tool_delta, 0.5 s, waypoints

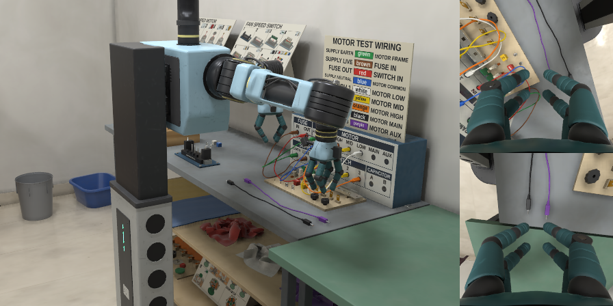R 267 512 1472, 0 100 0, 78 0 63, 20, tips 18 -18 131, 19 18 131, -19 18 131, -19 -18 131. L 139 450 1778, 4 100 -4, -100 4 -5, 20, tips 19 18 131, 19 -18 131, -19 -18 131, -19 18 131. Base. Camera 1437, 0 27 96, 100 -1 0

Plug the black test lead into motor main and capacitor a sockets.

R498496503500500505501i500501500r500499500 L505594563497494433501t500500500i500500500m500500500r500500500 B500500500
